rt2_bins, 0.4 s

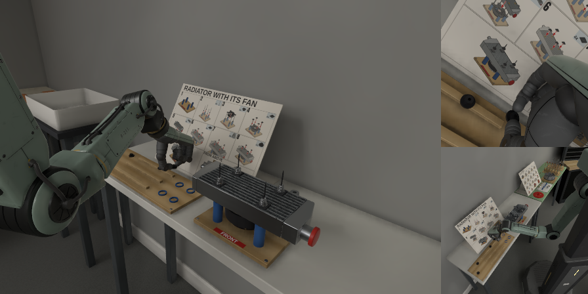R 200 546 33, 1 0 -100, 60 80 1, 6, tips 22 37 129, 24 72 131, 8 53 78, -13 50 70. Base. Camera 384 -228 445, -5 92 -39, 100 7 4

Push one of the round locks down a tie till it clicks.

0 174 96 169 129 128 126 255 128 128 128 128 128 128 128 128 128 128 128 128 128 128 128
